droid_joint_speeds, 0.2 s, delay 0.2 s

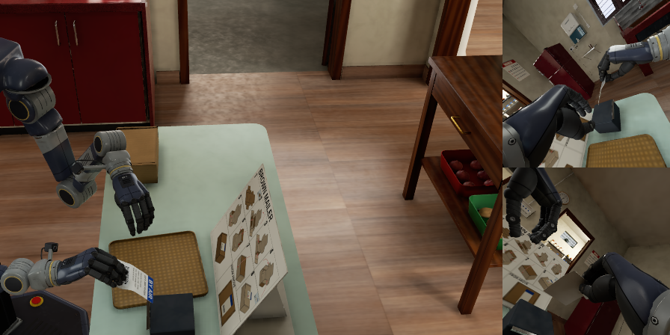R joints 65 21 -87 103 7 -4 10, 567 -61 961, 82 35 -46, 38 26 89, 0, tips 16 41 124, 20 53 125, 4 51 126, -12 47 121, -28 49 109. L joints 6 24 -10 117 30 -82 -17, 504 76 970, 35 -24 -91, -74 52 -42, 16, tips 15 -32 125, 21 -63 126, 4 -63 125, -13 -63 122, -27 -65 109. Torso joints 529. Base. Camera 1265 -833 2054, -34 72 -60, 89 46 4

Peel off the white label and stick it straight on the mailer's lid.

[0.05, 0.01, -0.05, 0.02, 0.01, 0.01, 0.01, 1.00, 0.000, -0.015, 0.008, 0.001, 0.007, 0.004, 0.000, 0.000, 0.000, 0.000, 0.000, 0.000, 0.000, 0.000, 0.000, -0.01, 0.03, -0.01, -0.02, -0.03, -0.03, 0.02, 0.83, 0.000, 0.000, 0.000, 0.000, 0.000, 0.000, 0.000, 0.000, 0.000, 0.000, 0.000, 0.000, 0.000, 0.000, 0.000, 0.000, 0.000, 0.000, 0.00]
